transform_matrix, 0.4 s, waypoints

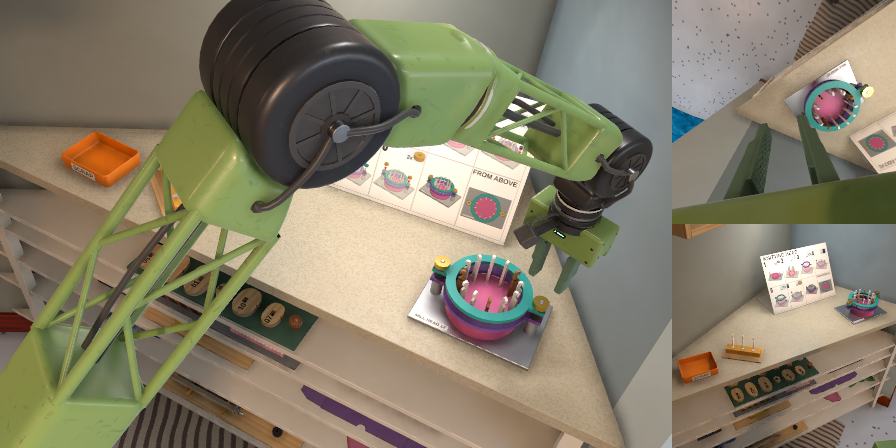R 900 -148 270, 0 0 -100, -6 100 0, 34. Camera 219 -433 1004, 48 53 -70, 78 -63 5
matrix: -0.998 -0.064 0.000 0.900 -0.064 0.998 -0.004 -0.148 0.000 -0.004 -1.000 0.270; gripper: 0.034

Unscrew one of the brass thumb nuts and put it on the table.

matrix: -0.979 -0.206 0.002 0.911 -0.206 0.979 -0.001 -0.018 -0.002 -0.001 -1.000 0.270
